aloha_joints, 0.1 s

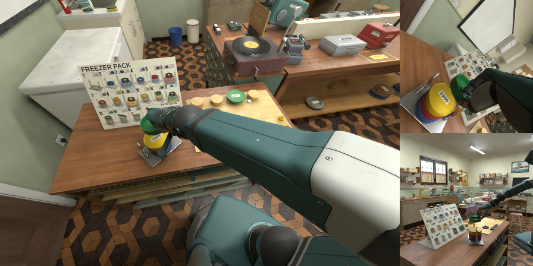R joints -73 -6 122 12 -8, 192 478 1008, 15 22 -96, 17 95 24, 0, tips 15 40 124, 21 54 125, 4 54 125. Torso joints 481. Base. Head 30 56. Camera 2 208 1421, 49 28 -83, 49 -87 0
[-1.280, -0.107, 2.136, 0.216, -0.135, 0.00, 0.015, 0.040, 0.124, 0.021, 0.054, 0.125, 0.004, 0.054, 0.125, 0.481, 0.000, 0.000, 0.000, 0.518, 0.976]

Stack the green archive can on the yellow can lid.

[-1.306, -0.110, 2.142, 0.209, -0.127, 0.00, 0.017, 0.053, 0.119, 0.020, 0.045, 0.121, 0.004, 0.051, 0.123, 0.481, 0.000, 0.000, 0.000, 0.517, 0.976]
